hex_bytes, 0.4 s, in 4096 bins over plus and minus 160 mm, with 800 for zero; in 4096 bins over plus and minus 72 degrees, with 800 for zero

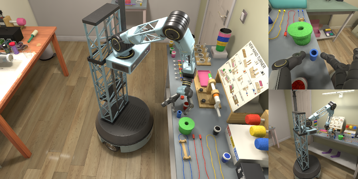R 285 1082 871, -28 60 -75, -94 -2 33, 48, tips 0 -37 176, 30 125 157, 0 34 178, -30 121 160. Base. Camera 1132, -2 70 71, 100 3 0

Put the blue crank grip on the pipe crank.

7BA7F687B800800800C338008667F38007DB81D8007717ED8007DD821800800800
